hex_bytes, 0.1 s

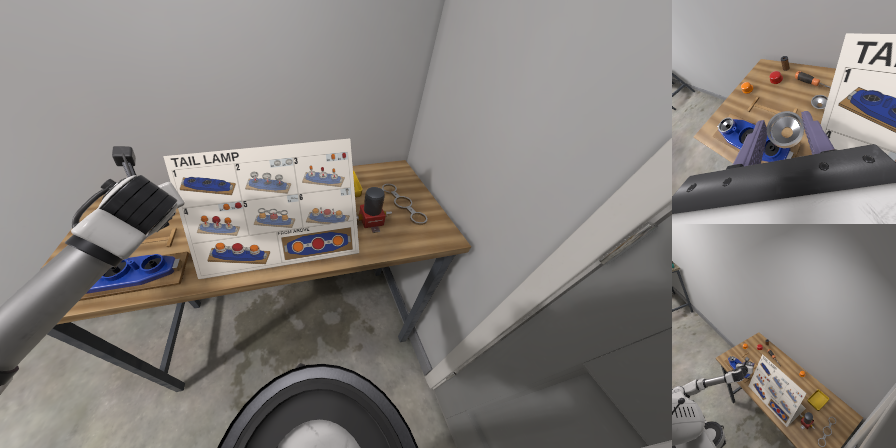R -396 338 379, -60 54 59, 70 0 71, 49. Base. Camera 540, 0 71 70, 100 0 0

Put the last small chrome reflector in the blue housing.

7687498C78097FF7FA9C5800800800
